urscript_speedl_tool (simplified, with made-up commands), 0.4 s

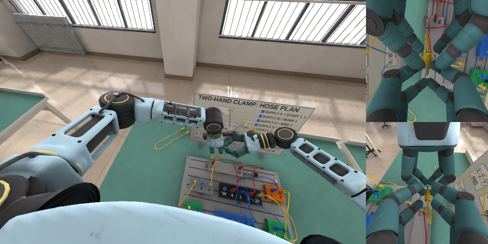R 203 529 245, -86 51 8, 9 0 100, 14, tips 19 -15 131, 19 15 131, -19 15 131, -19 -15 131. L 161 550 252, 26 96 -3, -9 0 -100, 5, tips 18 11 131, 19 -10 130, -19 -4 130, -19 6 130. Base. Camera 781, 0 81 59, 100 0 0

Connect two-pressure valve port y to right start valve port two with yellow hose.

right: speedl(in_tool([0.001, 0.000, -0.001, -0.03, 0.01, 0.02]), a=5)
right: rq_move(255)
right: set_thumb([0.000, 0.016, 0.000])
right: set_index([0.000, -0.015, 0.000])
right: set_middle([0.000, -0.015, 0.000])
right: set_ring([0.000, 0.012, 0.000])
left: speedl(in_tool([0.000, 0.000, 0.000, 0.00, 0.00, 0.00]), a=5)
left: rq_move(255)
left: set_thumb([0.000, 0.000, 0.000])
left: set_index([0.000, 0.000, 0.000])
left: set_middle([0.000, 0.000, 0.000])
left: set_ring([0.000, 0.000, 0.000])
set_base([0.000, 0.000, 0.000])
